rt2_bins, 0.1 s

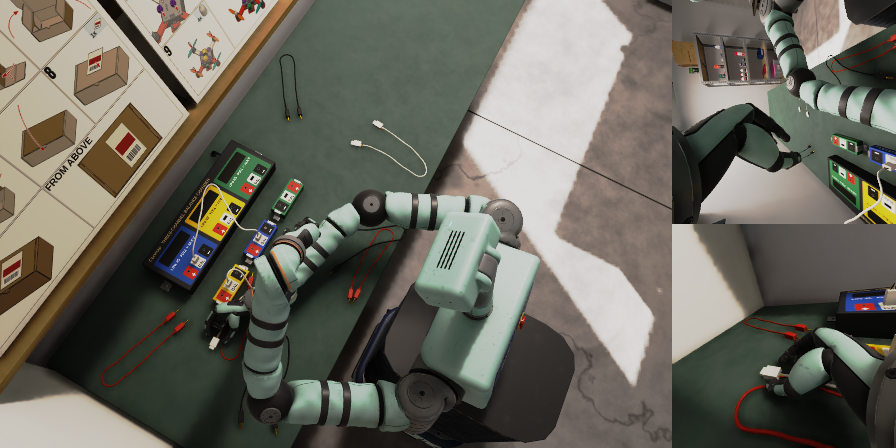R 594 301 14, -6 83 -55, 100 7 0, 16, tips 12 19 105, 13 60 105, 5 36 62. L 518 58 292, 56 -33 -76, 50 87 0, 10, tips 12 -24 105, 12 -56 106, 6 -36 62. Base. Camera 325 413 1333, 11 -36 -93, -88 -47 8

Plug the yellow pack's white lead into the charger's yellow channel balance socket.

0 128 128 128 128 128 128 202 128 128 128 128 128 128 128 128 128 128 128 128 128 128 128 225 128 128 128 128 128 128 128 128 128 128 128 128
